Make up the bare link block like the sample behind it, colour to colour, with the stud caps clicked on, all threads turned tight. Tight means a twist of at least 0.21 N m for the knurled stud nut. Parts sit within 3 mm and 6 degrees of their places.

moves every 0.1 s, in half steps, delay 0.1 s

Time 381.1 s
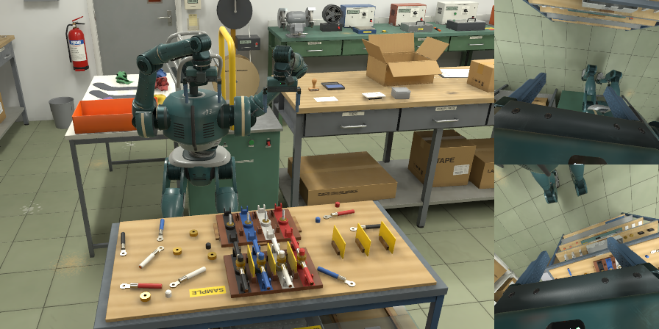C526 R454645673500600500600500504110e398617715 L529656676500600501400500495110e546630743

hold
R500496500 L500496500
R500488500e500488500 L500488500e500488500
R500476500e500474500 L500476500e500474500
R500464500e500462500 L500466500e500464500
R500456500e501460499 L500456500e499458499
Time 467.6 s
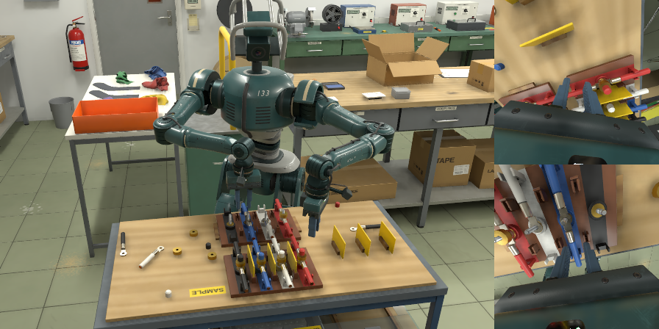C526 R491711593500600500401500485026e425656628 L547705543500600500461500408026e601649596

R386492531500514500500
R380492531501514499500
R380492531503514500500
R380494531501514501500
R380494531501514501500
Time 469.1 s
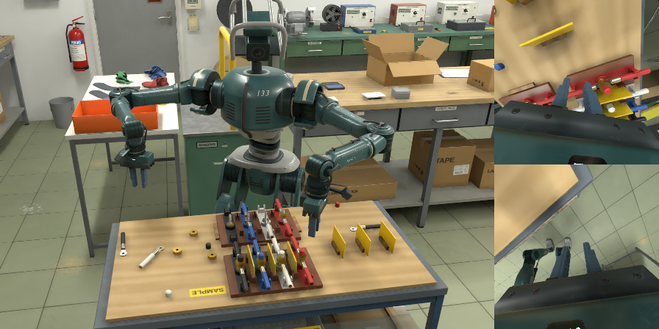C526 R394705619500600500403500525026e372648692 L547705543500600500461500408026e601649596

R441496515500506500500
R468498507
R489500503500502503500
hold
R500500500500500500500
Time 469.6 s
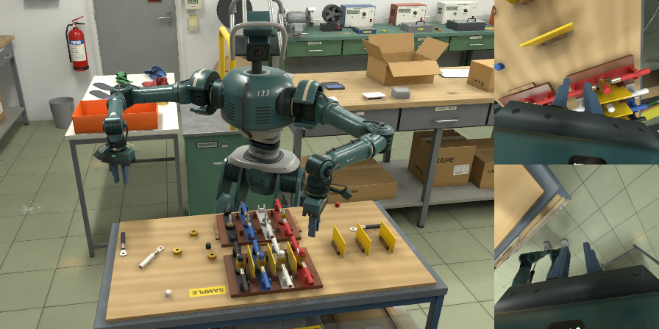C526 R383704622500600500404500529026e372647696 L547705543500600500461500408026e601649596

hold
hold
B500499503
B501496513
B502493528
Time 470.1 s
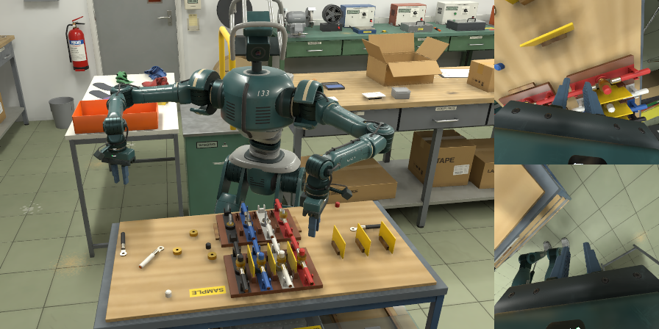C526 R383704622500600500404500529026e372647696 L547705544500600500461500408026e601649596

B504490542
B505487553
B505484563
B506483569
B506482572
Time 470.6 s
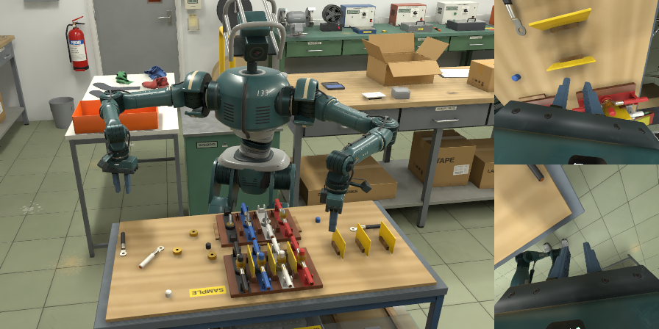C526 R390704602500600500401500513026e366647674 L565705552500600500477500403026e609649613

B506482572
B506482570
B506484564
B505486555
B504490544
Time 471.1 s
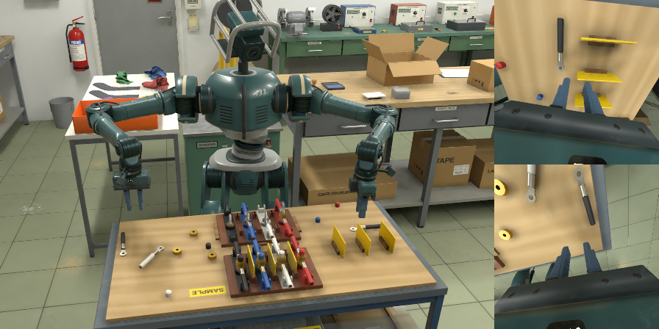C526 R409704572500600500401500484026e367647631 L591705574500600500506500400026e616649647

B503493531
B501496516
hold
hold
hold
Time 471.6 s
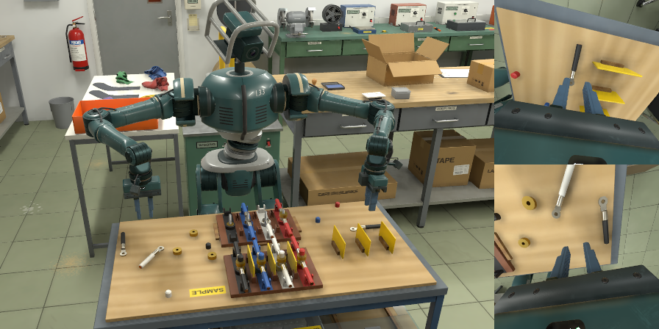C526 R415704565500600500403500476026e368647624 L597705581500600500513500401026e617649654

hold
hold
hold
R489510494
R474522489
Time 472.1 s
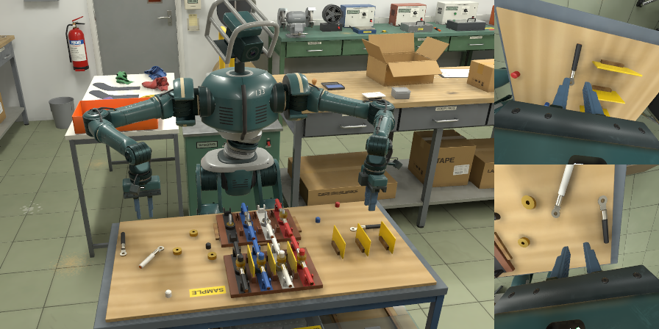C526 R415704565500600500403500476026e368647624 L597705581500600500513500401026e617649654

R452538481
R437550475
R436552474
R445544477
R462532482
